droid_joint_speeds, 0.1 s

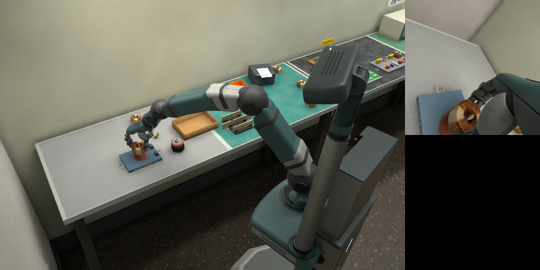R joints -21 32 85 26 0, 667 255 894, 0 0 -100, 93 37 0, 52, tips 16 11 125, 22 78 125, 4 78 126. Torso joints 476. Base. Camera -267 864 1868, 52 -56 -64, -73 -69 0

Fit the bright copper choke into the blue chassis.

[0.01, 0.07, 0.10, -0.17, -0.01, 0.62, 0.000, 0.000, 0.000, 0.000, 0.000, 0.000, 0.000, 0.000, 0.000, 0.000, 0.000, 0.000, 0.00]
